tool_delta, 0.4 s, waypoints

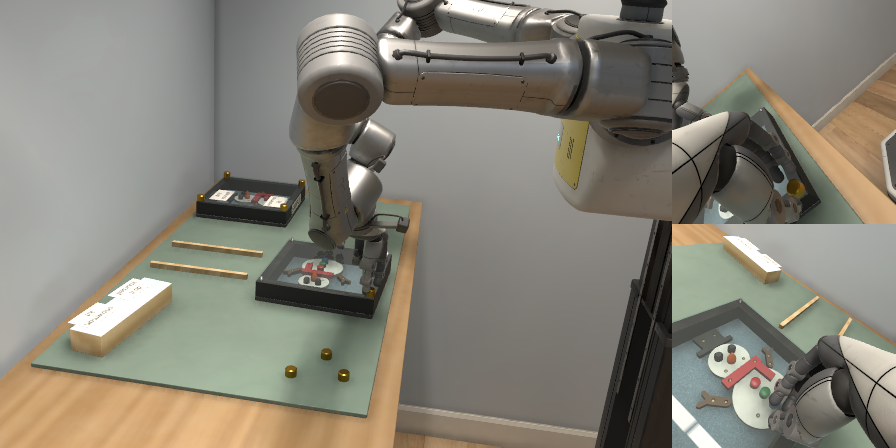R 34 565 1396, 17 97 -19, -98 15 -10, 5, tips 17 40 134, 26 61 136, 7 62 135, -11 44 71. L 99 556 1187, 0 100 -1, -29 -1 -96, 25, tips 15 -30 134, 26 -71 136, 7 -71 135, -11 -43 71. Base. Camera 635, 2 35 94, 100 -6 0

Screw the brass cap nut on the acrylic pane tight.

R497499506501501500507t500500500i500500500m501514506r500500500 L500497499502500393501t500500500i499499499r500500500 B500500500
